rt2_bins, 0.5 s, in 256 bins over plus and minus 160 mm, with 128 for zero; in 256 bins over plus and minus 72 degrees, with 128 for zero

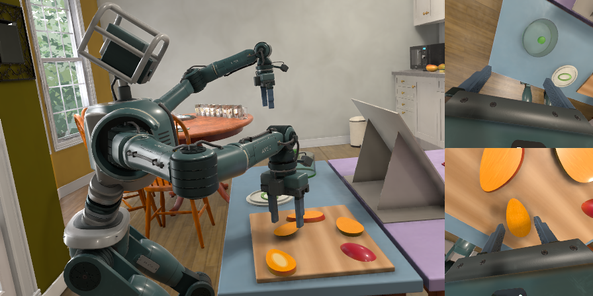R 417 -285 812, 0 0 -100, 69 -72 0, 62. L 522 343 1040, 0 0 -100, 0 -100 0, 110. Base. Camera 207 -1222 1199, 7 98 -19, 99 -10 -11

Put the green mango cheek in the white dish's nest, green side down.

0 128 128 114 128 128 128 117 128 128 128 128 128 128 0 128 128 128
